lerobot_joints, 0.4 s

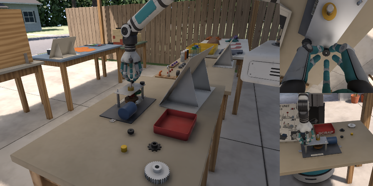R joints -3 63 61 0 56 13, 749 37 122, 0 0 -100, 98 -18 -1, 36, tips 0 -26 146, 24 -8 146, 15 21 146, -15 22 146, -25 -8 146. Torso joints 832. Camera 44 775 438, 61 -70 -37, -76 -65 -3
{"j1.pos": -2.9, "j2.pos": 63.3, "j3.pos": 61.2, "j4.pos": 0.4, "j5.pos": 55.6, "j6.pos": 12.9, "grip.pos": 23, "thumb_x.pos": 0.0, "thumb_y.pos": -26.2, "thumb_z.pos": 146.5, "index_x.pos": 24.4, "index_y.pos": -7.5, "index_z.pos": 146.0, "middle_x.pos": 15.0, "middle_y.pos": 21.1, "middle_z.pos": 146.2, "ring_x.pos": -15.0, "ring_y.pos": 21.5, "ring_z.pos": 146.4, "little_x.pos": -25.1, "little_y.pos": -8.1, "little_z.pos": 146.4, "t1.pos": 831.9}

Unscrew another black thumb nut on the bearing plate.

{"j1.pos": -3.0, "j2.pos": 64.5, "j3.pos": 61.2, "j4.pos": 0.0, "j5.pos": 53.9, "j6.pos": 20.0, "grip.pos": 14, "thumb_x.pos": 0.0, "thumb_y.pos": -17.6, "thumb_z.pos": 146.5, "index_x.pos": 18.1, "index_y.pos": -5.9, "index_z.pos": 146.2, "middle_x.pos": 10.8, "middle_y.pos": 15.7, "middle_z.pos": 146.4, "ring_x.pos": -10.9, "ring_y.pos": 15.0, "ring_z.pos": 146.5, "little_x.pos": -17.6, "little_y.pos": -5.5, "little_z.pos": 146.6, "t1.pos": 831.9}
